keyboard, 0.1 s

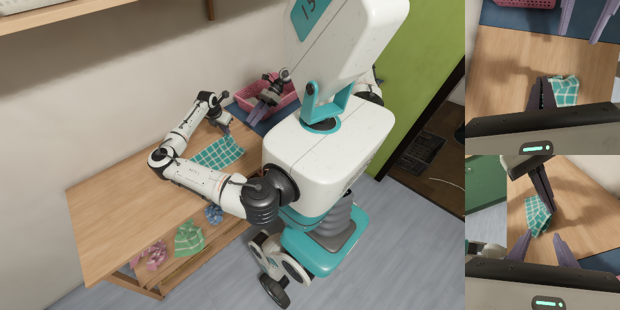R 30 656 783, -65 62 -44, -29 33 90, 54. L -90 685 757, 18 93 31, 82 3 -57, 3. Base. Camera 773, -7 75 66, 100 9 0

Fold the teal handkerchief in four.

L> d1 r5 w1 l1 z3
